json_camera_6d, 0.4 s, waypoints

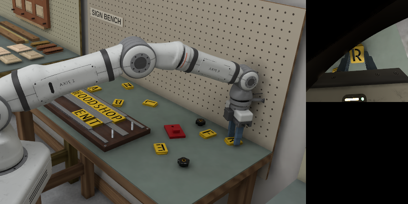R 277 123 1237, -5 90 44, 24 44 -87, 37. Base. Camera 651, 6 -90 -43
{"arm": {"position": [0.277, 0.123, 1.237], "rotation": [0.969, -0.063, 0.241, 0.243, 0.438, -0.866], "gripper": 0.037}, "base": [0.000, 0.000, 0.000]}

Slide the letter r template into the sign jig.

{"arm": {"position": [0.233, 0.093, 1.224], "rotation": [0.966, -0.068, 0.248, 0.252, 0.441, -0.861], "gripper": 0.029}, "base": [0.000, 0.000, 0.000]}
